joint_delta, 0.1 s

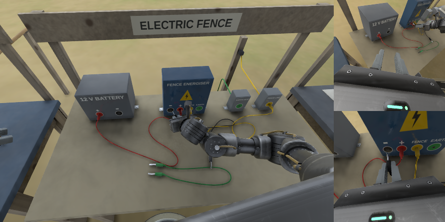R joints 33 35 -74 118 33 -74 -137, 548 -175 93, 79 4 -62, 5 -100 -1, 12. L joints 72 92 -75 124 -34 16 -103, 459 374 299, 50 -65 -57, -79 -61 0, 30. Torso joints 839. Base. Camera 124 -19 680, 62 -16 -77, -25 -97 0

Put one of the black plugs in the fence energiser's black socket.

R665461228468769432487488 L500500500499501501499500 B500500500
